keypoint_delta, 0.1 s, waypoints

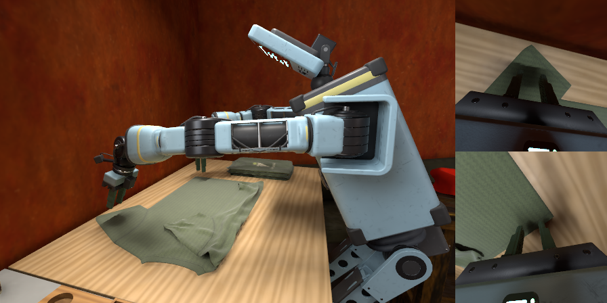R -132 369 1267, 2 100 0, -71 2 70, 31. L -379 361 831, -34 94 10, 30 0 95, 34. Base. Camera 427, 0 21 98, 100 -1 0

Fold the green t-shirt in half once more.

R495507502501501506492499495 L496513502489495502489494502
